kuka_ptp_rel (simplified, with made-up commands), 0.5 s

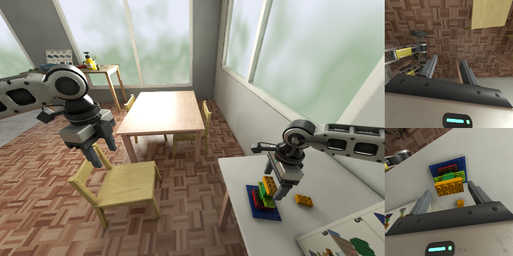R joints 94 50 -109 104 -91 74 -36, 436 -230 864, 0 0 -100, 100 -2 0, 87. L joints 99 68 -89 116 97 -97 -45, 383 292 993, 1 0 -100, 100 -5 1, 55. Torso joints 391. Base. Camera 128 10 1282, 82 9 -57, 11 -99 0

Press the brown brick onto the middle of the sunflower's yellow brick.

R: PTP_REL {A1 1.36, A2 -4.39, A3 -0.70, A4 15.32, A5 -3.04, A6 0.14, A7 19.88}
L: PTP_REL {A1 0.05, A2 -0.07, A3 0.03, A4 -0.06, A5 0.06, A6 -0.08, A7 0.02}
